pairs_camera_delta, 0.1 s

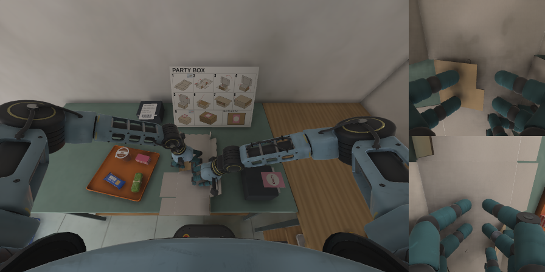R -26 184 622, -54 50 68, -84 -30 -44, 12, tips 19 -14 131, 19 14 131, -19 14 131, -19 -14 131. L -66 127 672, 23 57 79, 97 -15 -18, 36, tips 18 26 111, 19 -26 111, -19 -27 111, -19 26 111. Base. Head 0 54. Camera 634, 0 -58 -81

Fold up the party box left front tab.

R: position x=-1 y=+3 z=+4 rotation rx=+0.0 ry=+0.1 rz=+0.0 grip=+8 thumb thumb_x=-1 thumb_y=-8 thumb_z=+2 index index_x=+0 index_y=+0 index_z=+0 middle middle_x=+0 middle_y=+0 middle_z=+0 ring ring_x=+0 ring_y=-8 ring_z=+2 | L: position x=-12 y=+4 z=+7 rotation rx=-0.1 ry=-9.4 rz=+6.7 grip=-1 thumb thumb_x=+0 thumb_y=+0 thumb_z=+0 index index_x=+0 index_y=+0 index_z=+0 middle middle_x=+0 middle_y=-1 middle_z=-1 ring ring_x=+0 ring_y=+0 ring_z=+0 | base forward=+0 left=+0 turn_left=+0.0 | head pan=+0.1 tilt=-0.1
